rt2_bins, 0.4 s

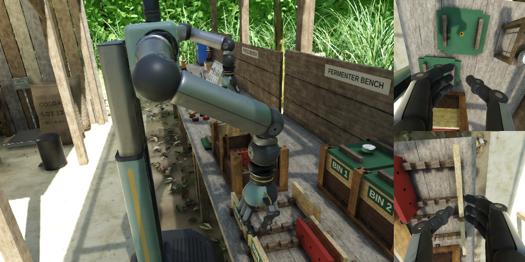R 315 -539 132, -7 0 -100, -99 -10 7, 22, tips 0 -21 145, 23 19 147, 0 19 147, -23 18 147. L 404 431 219, 0 1 -100, 99 10 0, 24, tips 0 22 145, 23 -20 147, 0 -20 147, -23 -20 147. Base. Camera 152 -1165 690, 2 93 -38, 99 -6 -8

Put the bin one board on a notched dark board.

0 126 120 119 128 127 128 211 128 128 128 128 128 128 128 128 128 128 128 128 128 128 128 128 128 128 207 128 128 128 128 128 128 128 128 128 128 128 128 128 128 128
